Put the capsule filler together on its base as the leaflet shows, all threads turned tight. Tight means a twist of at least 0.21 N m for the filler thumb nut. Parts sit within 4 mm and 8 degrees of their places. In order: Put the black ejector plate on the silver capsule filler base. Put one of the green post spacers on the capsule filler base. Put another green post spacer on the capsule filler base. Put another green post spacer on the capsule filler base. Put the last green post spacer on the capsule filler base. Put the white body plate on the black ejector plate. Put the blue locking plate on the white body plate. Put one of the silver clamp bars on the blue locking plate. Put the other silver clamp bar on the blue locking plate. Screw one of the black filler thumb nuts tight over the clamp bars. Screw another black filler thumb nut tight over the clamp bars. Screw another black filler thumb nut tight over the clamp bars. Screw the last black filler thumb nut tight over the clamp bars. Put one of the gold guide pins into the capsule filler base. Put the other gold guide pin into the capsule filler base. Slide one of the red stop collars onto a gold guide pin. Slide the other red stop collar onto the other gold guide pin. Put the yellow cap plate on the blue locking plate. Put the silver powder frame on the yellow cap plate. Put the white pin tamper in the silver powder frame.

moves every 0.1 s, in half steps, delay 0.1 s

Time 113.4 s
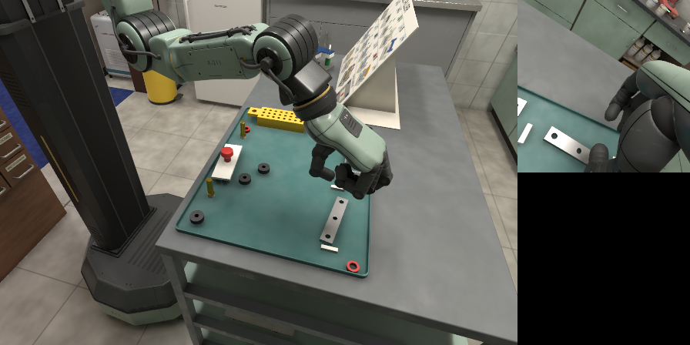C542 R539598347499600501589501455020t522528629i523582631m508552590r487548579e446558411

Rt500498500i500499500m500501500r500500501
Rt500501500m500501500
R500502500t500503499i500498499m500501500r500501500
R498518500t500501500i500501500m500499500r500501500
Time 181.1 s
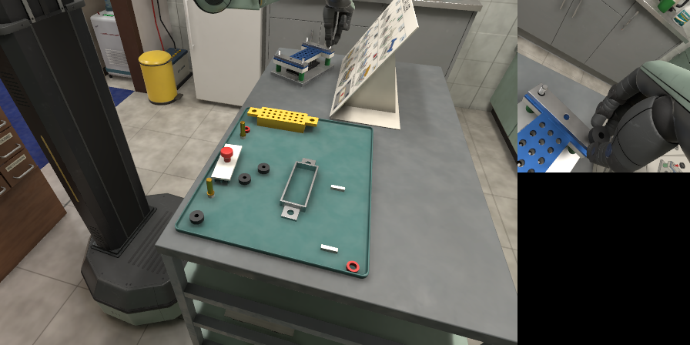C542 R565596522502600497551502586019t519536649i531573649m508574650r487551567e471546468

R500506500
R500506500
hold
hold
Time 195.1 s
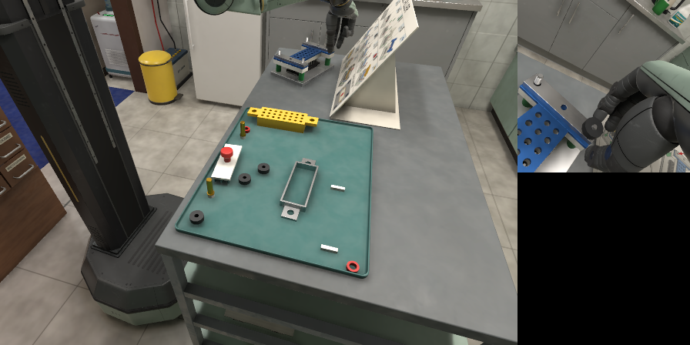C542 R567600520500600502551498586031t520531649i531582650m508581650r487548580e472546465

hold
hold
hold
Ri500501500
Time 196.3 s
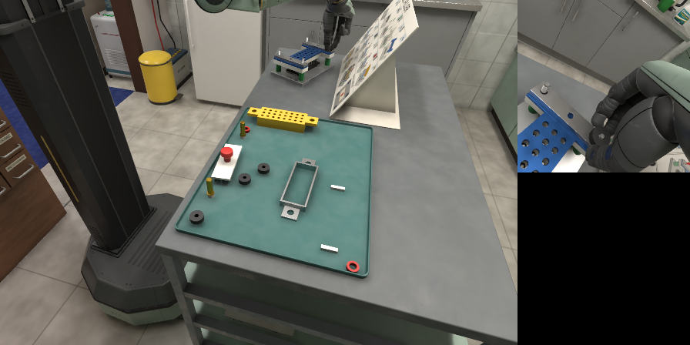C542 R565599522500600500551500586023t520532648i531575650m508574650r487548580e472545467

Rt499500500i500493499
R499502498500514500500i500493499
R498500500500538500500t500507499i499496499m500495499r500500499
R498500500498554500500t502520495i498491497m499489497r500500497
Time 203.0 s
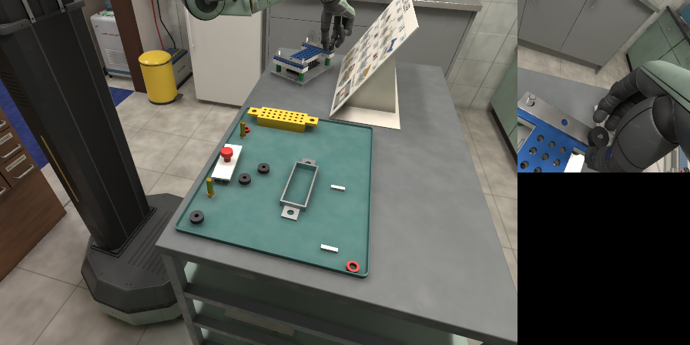C542 R565599522501600500572500570033t520530649i531582650m508582650r487549579e466550468

R500502498t500505500i500494500m500494500
Ri500494500
Rt500505500i500494500m500494500
Rt499499500i500494500m500494500
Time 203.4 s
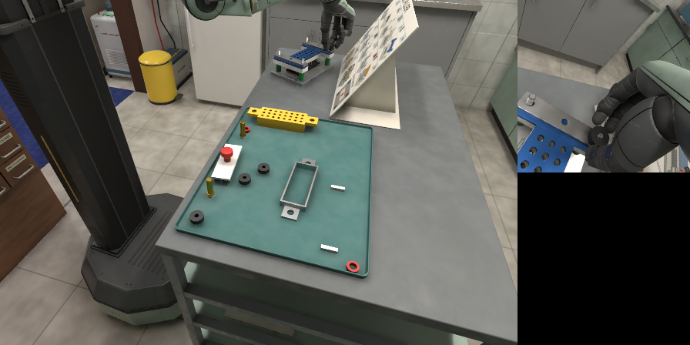C542 R565599522500600500572500569026t520533649i531577650m508578650r487549579e466550468

Ri500494500m500494500
Rm500499500
Rt501516496i499494498m499494497r500500499
Rt503530491i498490495m499489494r500500496
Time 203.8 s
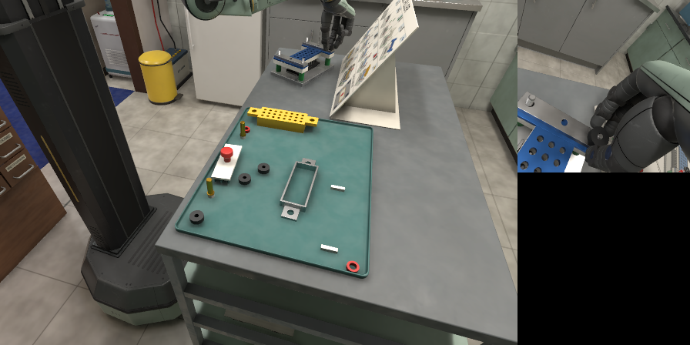C542 R565599522500600500572500569022t519531649i531572651m508573651r487549579e466550468

Rt503533489i498488495m499487494
Rt502525492i498489496m500490495r500500496
Ri498488496m500489495r500500497
Rt502526492i498487496m499488495r500500497
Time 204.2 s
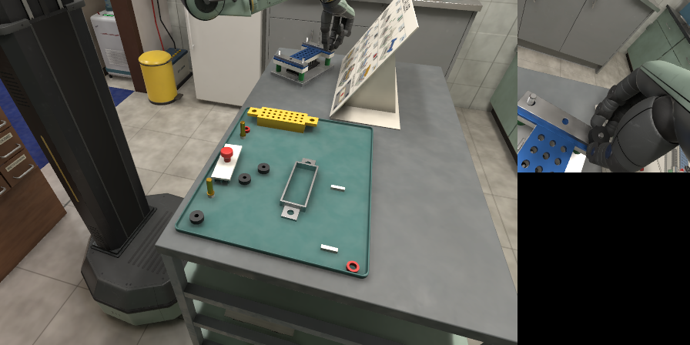C542 R565599522500600500572500569018t520536648i531572650m508572650r487549575e466550468

Rt502529490i498486495m499487494r500500497
Rt503533488i497484494m499485493r500501497
Rt503534487r500501497
R500500502500506500500m499485493r500501497
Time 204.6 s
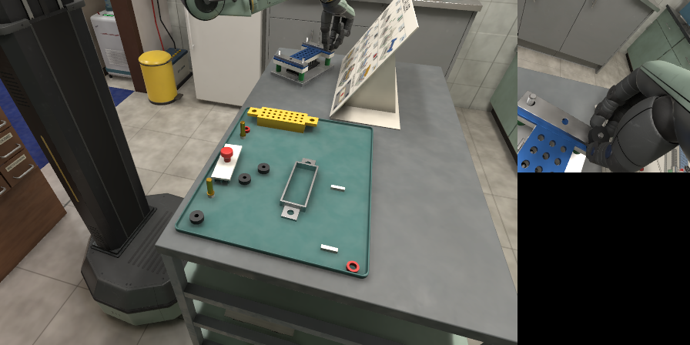C542 R565599522500600500572500569017t520536649i531572650m508572650r487549572e466550468

R500500502500526500500i497484494r500501497
R500500500500548500500
R502500500500558500500
R502500500500560500500r500501499
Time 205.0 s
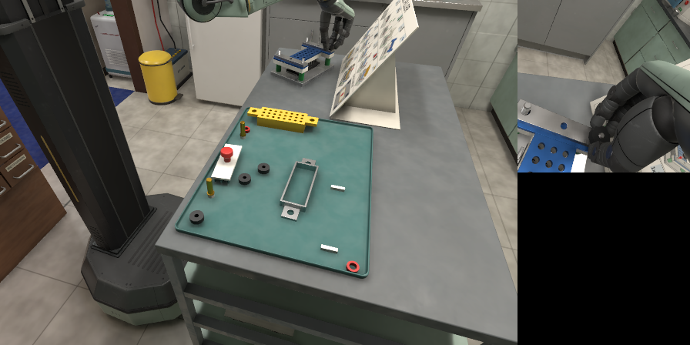C542 R565599522500600500584500554016t517537648i531571650m507572649r487550568e463552469

R502500500498560500500
R502500499498560500500t512532488m500484493
R503500497498560500500t515532488m500483492
R501500496498560500500t518532488i497489495
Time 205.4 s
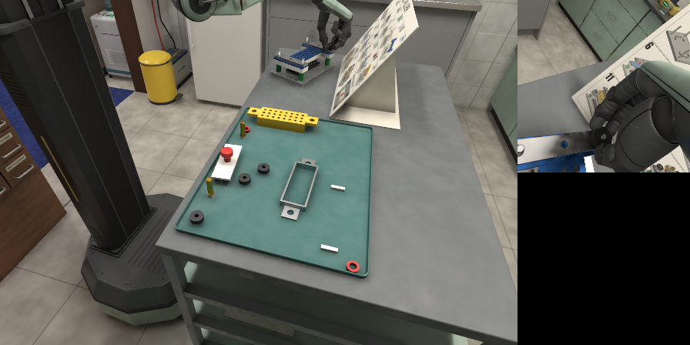C542 R565599523500600500599500512014t509538647i531568649m508573650r487551567e460552474

R501500496500560500500t520532488
R499500494500556500500t522532488m498481491
R500500498500488500500
Rt523532488m497480491
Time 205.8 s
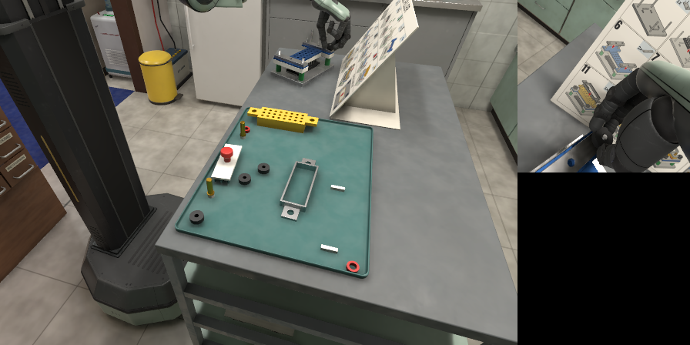C542 R565600523501600501595500470013t508538647i532567648m510575650r487551567e462548481

hold
R502500500t519533487i496486495
R501500502
R502502500500500500500
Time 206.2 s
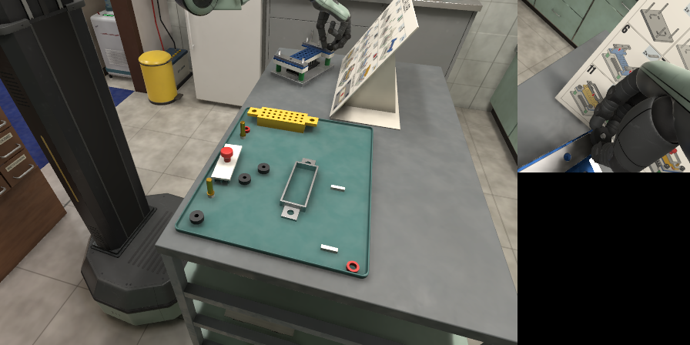C542 R565599522500600500599500485015t514537648i532569649m507573650r487551567e461551479

Rt520534486i496486494
hold
hold
Rt514527491i497489496m500486494
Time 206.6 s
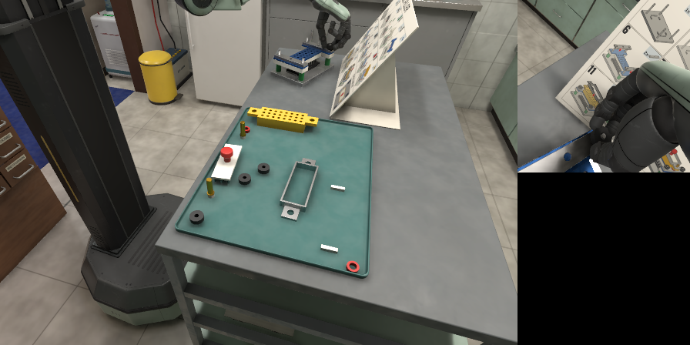C542 R565599523501600500599500486015t516537648i531569649m507573650r487551567e461551478

R501500502t506511498i499496499m500494498
Rt499500500i501500500m500501500
R501500502t499500500i500501500
Rt500500499m500501500
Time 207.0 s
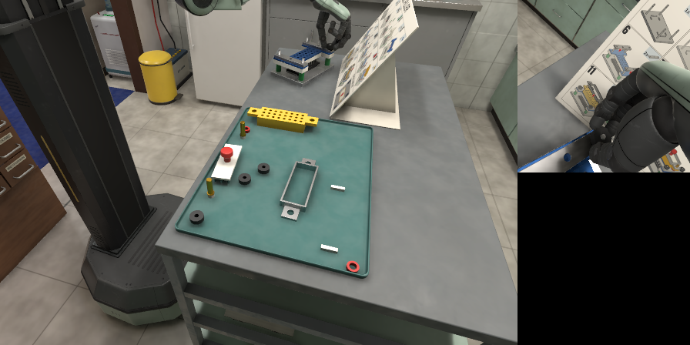C542 R565599523500600500599500486017t515535649i532569649m507574650r487551567e461551479

R500500502500502500500t501500500i499502500m500501500
Rt502499500i500503500m500503500
Rt503495500i500509500m500507500r500499503
Rt505494500i500513500m501509500r500499506
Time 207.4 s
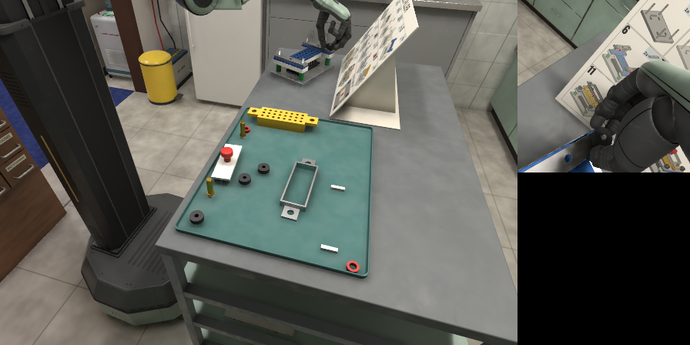C542 R565599523500600500599500485021t514533648i531571649m507576650r487551567e461550479

Ri499509500m501505500r500499506
Rt502499500m501501500r500499507
Rt501502501r500499506
Rr500499505
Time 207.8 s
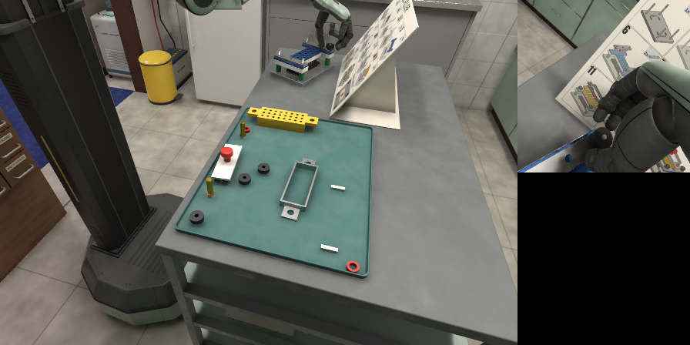C542 R565599523500600500599500485036t519528648i531583649m508583650r487550574e461550479

Rt501503500r500499503
Rr500499502
R500498500
hold
